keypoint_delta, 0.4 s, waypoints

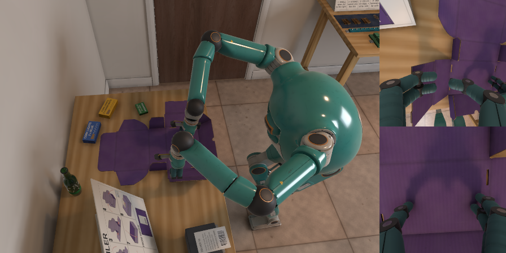R 11 1152 818, -16 99 1, -9 -2 100, 117, tips 0 -68 146, 12 70 146, -12 63 148. L -31 1042 618, -14 97 19, -10 -21 97, 19, tips 0 19 129, 12 -18 130, -12 -18 131. Base. Camera 1172, 2 79 62, 100 -3 0

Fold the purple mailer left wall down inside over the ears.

R500510502499497505501503484t500496499i500500500m500492502 L428523557515512467516499456t500501501i500499501m500499501 B500500500
